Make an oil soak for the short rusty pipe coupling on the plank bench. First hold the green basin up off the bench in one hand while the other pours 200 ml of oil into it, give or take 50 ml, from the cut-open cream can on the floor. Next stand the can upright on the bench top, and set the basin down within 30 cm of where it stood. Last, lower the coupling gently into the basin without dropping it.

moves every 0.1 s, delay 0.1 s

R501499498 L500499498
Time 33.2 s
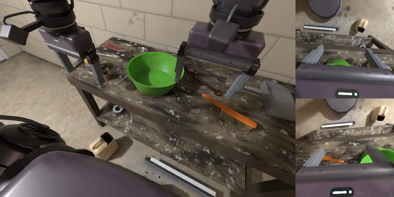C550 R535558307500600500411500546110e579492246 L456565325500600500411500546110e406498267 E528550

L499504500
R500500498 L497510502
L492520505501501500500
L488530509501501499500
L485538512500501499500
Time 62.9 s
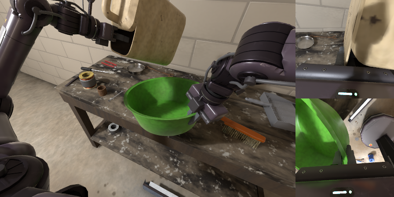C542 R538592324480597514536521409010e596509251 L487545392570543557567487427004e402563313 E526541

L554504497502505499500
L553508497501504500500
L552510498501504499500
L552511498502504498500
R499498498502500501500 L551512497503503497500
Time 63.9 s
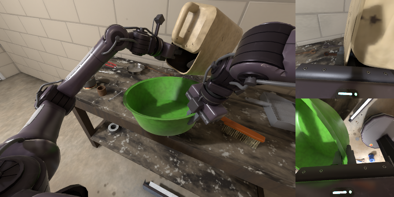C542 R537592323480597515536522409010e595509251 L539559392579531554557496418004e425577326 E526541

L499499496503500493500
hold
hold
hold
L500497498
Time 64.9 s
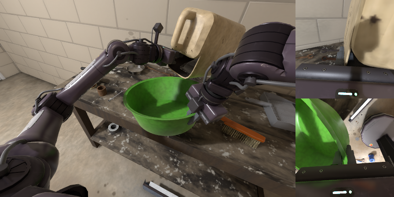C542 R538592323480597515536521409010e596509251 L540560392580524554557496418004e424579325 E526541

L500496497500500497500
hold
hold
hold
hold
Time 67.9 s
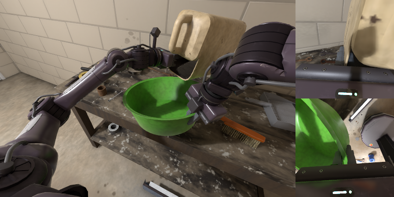C542 R537592323480597515536521409010e596509251 L539560391582517555557495418004e421582322 E526541

hold
L500497498501500496500
L499498497502500495500
L499498496503500494500
L499496497503500494500
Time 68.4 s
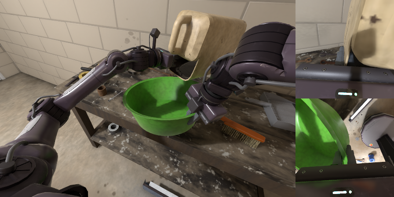C542 R537592323480597515536521409010e596509251 L539561390582512556557495418004e419583321 E526541

L499495497
L500495497500500497500
L500496498
hold
hold
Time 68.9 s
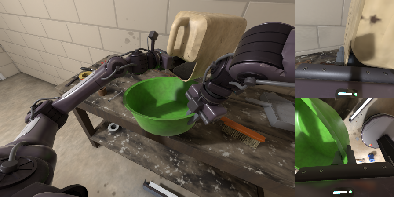C542 R537592323480597515536521409010e596509251 L538560390582510556557495418004e419584320 E526541

hold
L501496497501500497500
hold
L500497497500500496500
L500496497501500496500
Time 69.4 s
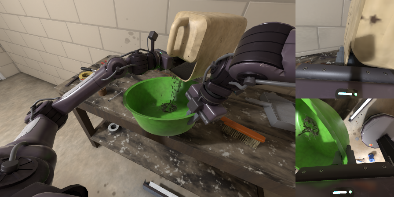C542 R537592323480597515536521409010e596509251 L538560390582508556557495418004e419584320 E526541

hold
hold
hold
L500497498
hold
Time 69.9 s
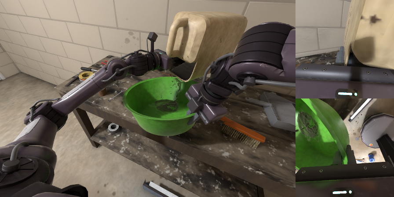C542 R537592323480597515536521409010e596509251 L538560390582507556556495418004e418585319 E526541

hold
R500498499
hold
hold
hold
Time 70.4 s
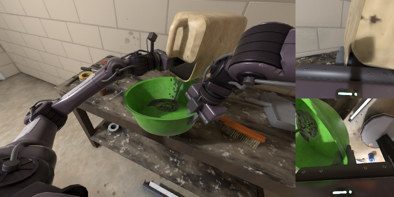C542 R537592324480597514536521409010e595509251 L538560390582507556557495418004e418585319 E526541

hold
L500496497
hold
hold
hold
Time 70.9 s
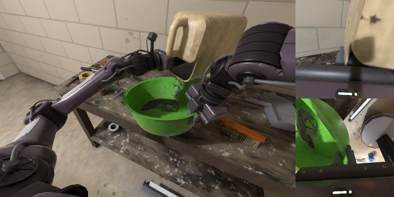C542 R537592324480597514536521409010e595509251 L538560390582507556556495418004e418585319 E526541

hold
hold
L500497498
hold
hold
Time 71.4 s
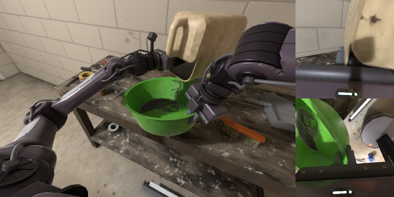C542 R537592324480597514536521409010e595509251 L538560390582507556556495418004e418585319 E526541

L500497498500500497500
L499497497501500496500
L499496497
L500497497501500497500
L500496498
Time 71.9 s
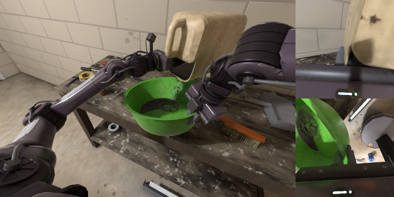C542 R537592324480597514536521409010e595509251 L538559390583504556556495418004e417585319 E526541

hold
R500498499503500502500
hold
R500498498502500501500
hold
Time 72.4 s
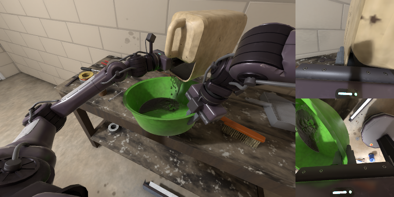C542 R537592323480597514536521409010e596509251 L538559390583503556556495418004e417586319 E526541

hold
R500497499 L500497497500500498500
L500496497501500497500
L500496497501500497500
hold
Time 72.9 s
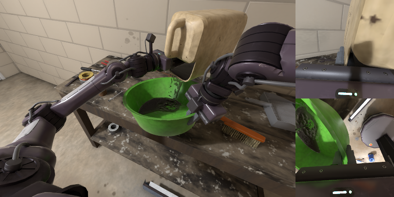C542 R537592323480597514536521409010e595509251 L538559390583501556556495417004e417586318 E526541

L500498498500500498500
hold
hold
hold
hold
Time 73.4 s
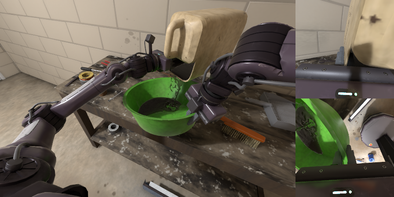C542 R537592323480597514536521409010e595509252 L538559390583501556556495417004e417586318 E526541

hold
hold
L501498498499500500500
L502500499497500503500
L503502500495500506500
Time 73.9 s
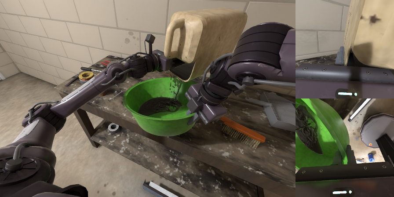C542 R537592323480597514536520409010e595509252 L538559390583504556556495418003e418585319 E526541

L505500500494500508500
L505497500493500509500
L504494500493500508500
L503493500494500507500
L503494499495500506500
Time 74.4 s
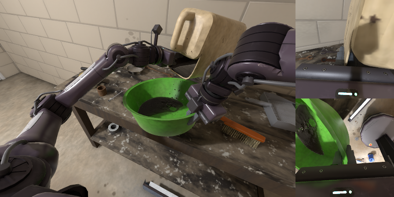C542 R537592323480597514536520409010e595509252 L540559391580525554557495418003e425577326 E526541

L502494498496500504500
L501495498497500502500
hold
hold
hold
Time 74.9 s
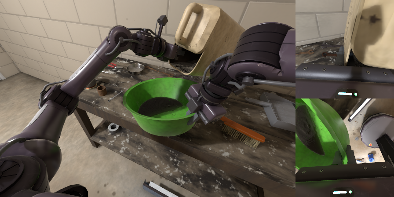C542 R537592323480597514536520409010e595509252 L540558392578535553558495418003e429574328 E526541

hold
hold
L501497497500500499500
hold
hold
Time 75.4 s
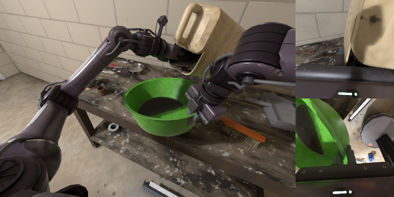C542 R537592323480597514536520409010e595509252 L540558392577535553558495419003e429574328 E526541

L500497498
hold
hold
hold
hold
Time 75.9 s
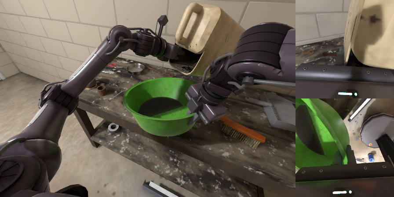C542 R537592323480597514536520409010e595509252 L540558392577535553558495419003e429574328 E526541

hold
hold
hold
hold
hold
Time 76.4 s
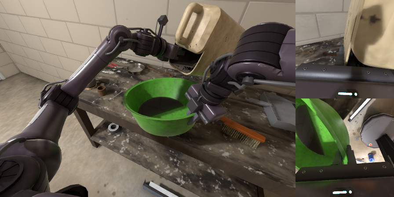C542 R537592323480597514536520409010e595509252 L540558392577535553558495419003e429574328 E526541

hold
hold
hold
E498510
E495534
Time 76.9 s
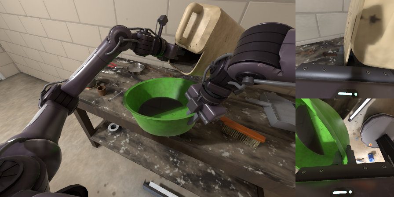C542 R537592323480597514536520409010e595509252 L540558392577535553558495419003e429574328 E526542

E492563
E490583
E491582
E493559
hold
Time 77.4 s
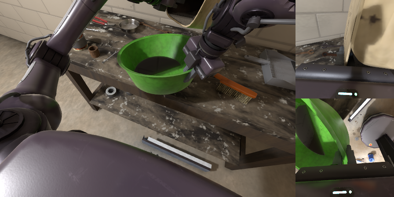C562 R533586329480597513540520411010e594503259 L534553397575535556561495421003e425568329 E523562

hold
hold
hold
hold
hold
